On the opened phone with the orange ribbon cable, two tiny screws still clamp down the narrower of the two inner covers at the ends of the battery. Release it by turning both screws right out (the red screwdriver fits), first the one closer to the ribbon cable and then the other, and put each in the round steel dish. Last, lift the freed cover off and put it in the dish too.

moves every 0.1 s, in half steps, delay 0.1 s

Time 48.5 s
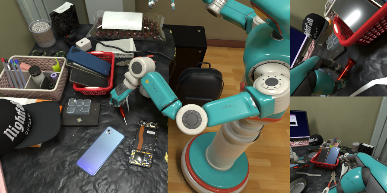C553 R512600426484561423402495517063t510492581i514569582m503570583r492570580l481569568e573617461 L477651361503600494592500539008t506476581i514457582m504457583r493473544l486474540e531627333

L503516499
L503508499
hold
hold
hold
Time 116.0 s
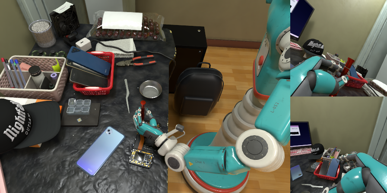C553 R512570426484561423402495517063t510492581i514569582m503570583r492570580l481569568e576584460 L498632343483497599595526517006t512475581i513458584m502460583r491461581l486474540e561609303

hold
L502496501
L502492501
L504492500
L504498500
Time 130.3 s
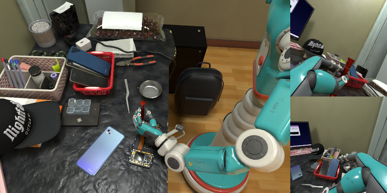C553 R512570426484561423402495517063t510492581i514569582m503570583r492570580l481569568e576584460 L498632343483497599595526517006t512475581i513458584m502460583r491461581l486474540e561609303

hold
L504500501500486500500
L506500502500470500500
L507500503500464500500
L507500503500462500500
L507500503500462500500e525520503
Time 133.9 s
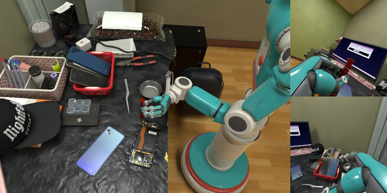C553 R512570426484561423402495517063t510492581i514569582m503570583r492570580l481569568e576584460 L497630345401498490490526596006t512475581i513458584m502460583r491461581l486474540e572632333

L504498489499572502500
L502498488500578500500
L501498487500578500500
L500498489500578500500e484432413
L499500491500580500500e469428428
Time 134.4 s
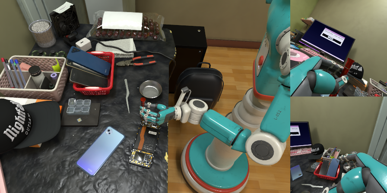C553 R512570426484561423402495517063t510492581i514569582m503570583r492570580l481569568e576584460 L498629344420497561558527577006t512475581i513458584m502460583r491461581l486474540e575621307

L497500492500580500500e457432449
L495502492500576500500
L495502492500570500500
L496504494501556498500
L499504497501542498500
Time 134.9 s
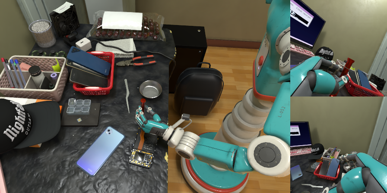C553 R512570426484561423402495517063t510492581i514569582m503570583r492570580l481569568e576584460 L497630343473498596593527527006t512475581i513458584m502460583r491461581l486474540e564608300

L502504501501524498500
L503504503
L505506504
L504506501
hold
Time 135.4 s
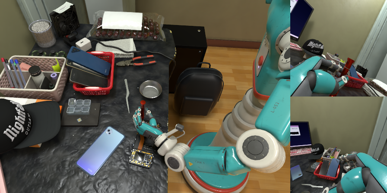C553 R512570426484561423402495517063t510492581i514569582m503570583r492570580l481569568e576584460 L498632343483498599595526517006t512475581i513458584m502460583r491461581l486474540e561608302

hold
L504500501499486502500
L506500502499472502500
L507500503500466500500
L507500503500466500500
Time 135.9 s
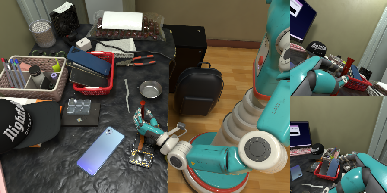C553 R512570426484561423402495517063t510492581i514569582m503570583r492570580l481569568e576584460 L498632343468498595591527531006t513475581i513458584m502460583r491461581l486474540e565610301

L506500502500464500500
L505500504500464500500
L507500505501466498500
L507498503501466498500
L506500502500464500500e522530521
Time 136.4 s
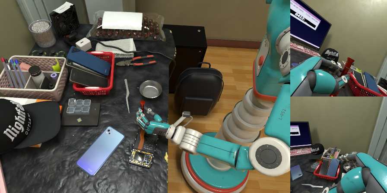C553 R512570426484561423402495517063t510492581i514569582m503570583r492570580l481569568e576584460 L498632344443497582579527556006t513475581i513458584m502460583r492461581l486474540e573616303

L505500504500464500500
L504500506500466500500
L505498504500466500500
L503500503500466500500
L503500503500466500500
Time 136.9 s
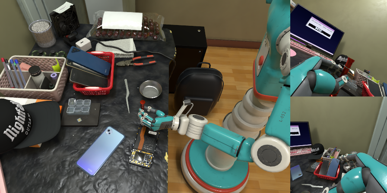C553 R512570426484561423402495517063t510492581i514569582m503570583r492570580l481569568e576584460 L498632344420498560557527577006t513475581i513458584m502460583r492461581l486474540e577624311

L503500503501466498500
L503500503501466498500
L502498505500466500500
L502498505500466500500
L503500503500466500500
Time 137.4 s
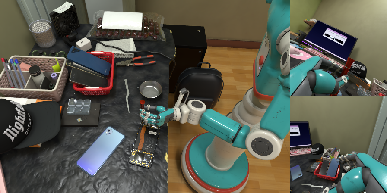C553 R512570426484561423402495517063t510492581i514569582m503570583r492570580l481569568e576584460 L498632345405498532531527591006t513475581i513458584m502460583r492461581l486474540e578631323

L503500503499466502500
L501498503499464502500
L500498504502466501500
L500500504502466501500e471500542
L501500503500466500500e464494533
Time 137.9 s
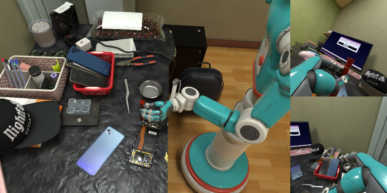C553 R512570426484561423402495517063t510492581i514569582m503570583r492570580l481569568e576584460 L497632345400498498497527596006t513475581i513458584m502460583r491461581l486474540e574633335

L499498502500466500500
L499498502500468500500e464490533
L500500500500480500500
hold
hold
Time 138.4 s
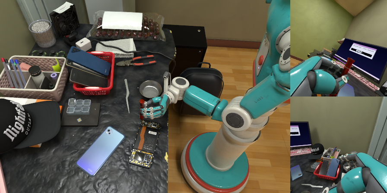C553 R512570426484561423402495517063t510492581i514569582m503570583r492570580l481569568e576584460 L497632345403498476477527593006t513475581i513458584m502460583r491461581l486474540e568632341

L503492497
L503486497500502500500
L503484497500514500500e501500475
L504488495500528500500e509500454
L505492491500544500500e520498435
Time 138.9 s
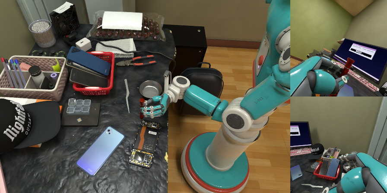C553 R512570426484561422402495517063t510492581i514569582m503570583r492570580l481569568e576584460 L497630345401498483483527595006t512475581i513458584m502460583r491461581l486474540e569632336

L504494489502558501500e525488417
L504496489502570501500e522474402
L502498490499578502500e512458395
L502500490499580502500e501444402
L500500489500580500500e489434417
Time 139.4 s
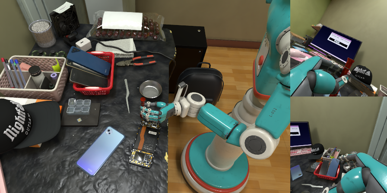C553 R512570426484561423402495517063t510492581i514569582m503570583r492570580l481569568e576584460 L498629345409497542540527588006t512475581i513458584m502460583r491461581l486474540e574623310

L497498490500580500500e476432435
L495500492500578500500e463436456
L495502492500574500500
L495502492500570500500
L498504495501558498500
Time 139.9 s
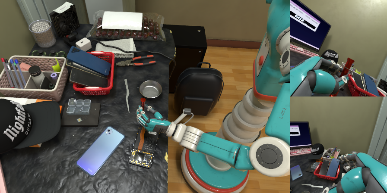C553 R512570426484561423402495517063t510492581i514569582m503570583r492570580l481569568e576584460 L497630343464497593589528535006t512475581i513458584m502460583r491461581l486474540e565608300

L501504498501542498500
L502504501501524498500
L503504503
L503506503
L504506501
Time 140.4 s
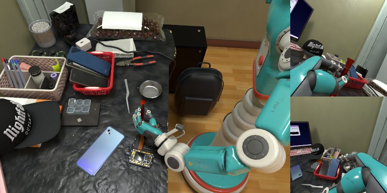C553 R512570426484561423402495517063t510492581i514569582m503570583r492570580l481569568e576584460 L497632343484498599595526516006t512475581i513458584m502460583r491461581l486474540e561608302

L504502501
hold
hold
L504500501499486502500
L506500500499472502500
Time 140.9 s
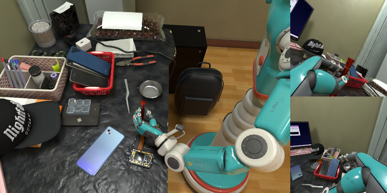C553 R512570426484561423402495517063t510492581i514569582m503570583r492570580l481569568e576584460 L498632343480498598594527520006t513475581i513458584m502460583r491461581l486474540e561608302

L508498501500466500500
L507498503500464500500
L505500504500464500500
L505500504500466500500
L505498504500466500500
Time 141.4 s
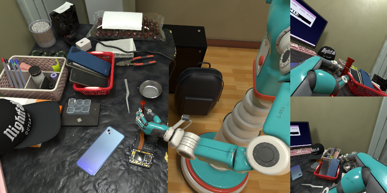C553 R512570426484561423402495517063t510492581i514569582m503570583r492570580l481569568e576584460 L498632343450498587583527548006t513475581i513458584m502460583r491461581l486474540e569613301

L506498502501466498500
L506500502500466500500e519528518
L505500504500466500500
L504498506500466500500
L505498504500466500500
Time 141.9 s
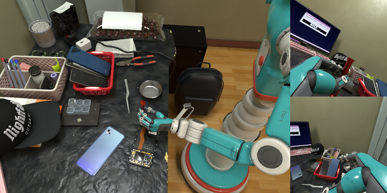C553 R512570426484561423402495517063t510492581i514569582m503570583r492570580l481569568e576584460 L498632344424498565562526574006t513475581i513458584m502460583r491461581l486474540e575620306

L503500503500466500500
L503500503500466500500
L504498506500466500500
L502498505500466500500
L502500505500466500500
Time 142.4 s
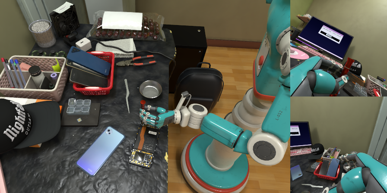C553 R512570426484561423402495517063t510492581i514569582m503570583r492570580l481569568e576584460 L498632344409498541539526588006t513475581i513458584m502460583r491461581l486474540e577628316

L502500505500466500500
L502498505500466500500
L501498503500466500500
L501498503499466502500
L501500503499466502500
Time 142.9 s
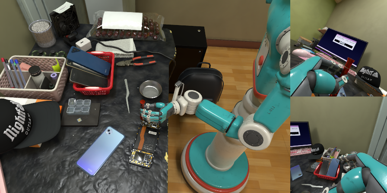C553 R512570426484561423402495517063t510492581i514569582m503570583r492570580l481569568e576584460 L498632345400498507507527596006t513475581i513458584m502460583r492461581l486474540e576632329

L500500504500466500500
L500498504500466500500e469498542
L501498503500466500500e461492534
L500500500500468500500
L500500500502480501500
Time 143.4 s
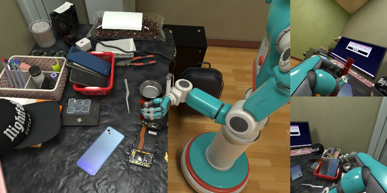C553 R512570426484561423402495517063t510492581i514569582m503570583r492570580l481569568e576584460 L497632345403498478478527594006t513475581i513458584m502460583r491461581l486474540e569632340

hold
hold
hold
L501492496
L501486496500502500500
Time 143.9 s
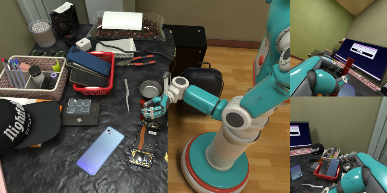C553 R512570426484561423402495517063t510492581i514569582m503570583r492570580l481569568e576584460 L497632345403498476477527594006t512475581i513458584m502460583r491461581l486474540e568632341

L503484497500512500500e501500475
L506488496500526500500
L505492491499546502500
L504494489499560502500
L504496489500570500500
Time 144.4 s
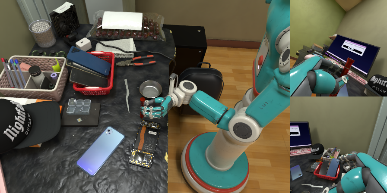C553 R512570426484561423402495517063t510492581i514569582m503570583r492570580l481569568e576584460 L498629345400498507506527596006t512475581i513458584m502460583r491461581l486474540e573631327

L502498490500576500500
L500500489500580500500e498440399
L500498489500580500500e485430411
L497498490500580500500e474430432
L497500492500580500500e462436453
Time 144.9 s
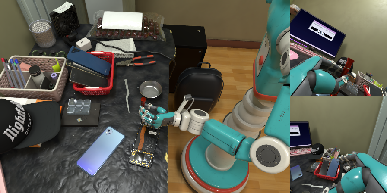C553 R512570426484561423402495517063t510492581i514569582m503570583r492570580l481569568e576584460 L498629344431498572569527567006t512475581i513458584m502460583r491461581l486474540e573616303

L495502492500576500500
L495504492500570500500
L498504495501556498500
L501504498501542498500
L502504501501524498500
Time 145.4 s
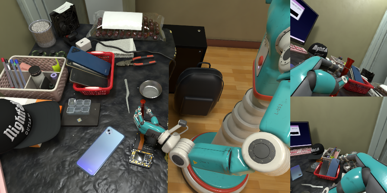C553 R512570426484561423402495517063t510492581i514569582m503570583r492570580l481569568e576584460 L498631343482498598595527518006t512475581i513458584m502460583r491461581l486474540e562607301

L503504503
L503504503
L504504501
L504502501
hold
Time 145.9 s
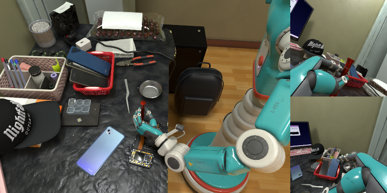C553 R512570426484561423402495517063t510492581i514569582m503570583r492570580l481569568e576584460 L498632343483498599595526517006t512475581i513458584m502460583r491461581l486474540e561608302

hold
L504500501499486502500
L504500501499472502500
L506498502500466500500
L507498503500466500500
L507500505500466500500
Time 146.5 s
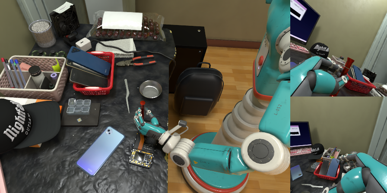C553 R512570426484561423402495517063t510492581i514569582m503570583r492570580l481569568e576584460 L498632343462498592589527537006t512475581i513458584m502460583r491461581l486474540e566610301

L505500504500466500500
L505498504500466500500
L505498504500466500500e521528517
L506500502500466500500
L505500504500466500500
